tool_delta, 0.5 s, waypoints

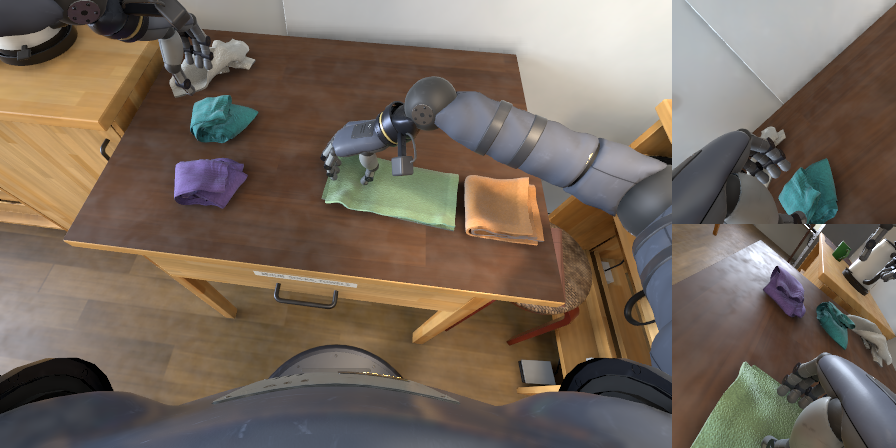R 26 529 389, -3 100 1, -97 -3 25, 45, tips 15 16 124, 21 76 126, 4 76 125, -13 76 122, -27 79 109. L -235 369 483, 2 100 5, -24 6 -97, 46, tips 15 -17 125, 21 -77 125, 4 -78 125, -13 -78 122, -27 -80 109. Base. Head 0 62. Camera 1348, 0 88 47, 100 0 0

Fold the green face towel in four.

R500494504500500500481t500508500i500486499m500490500r500488500l500492500 L500499500500500500501t500501500m500500500r500500500l500500500 B500500500
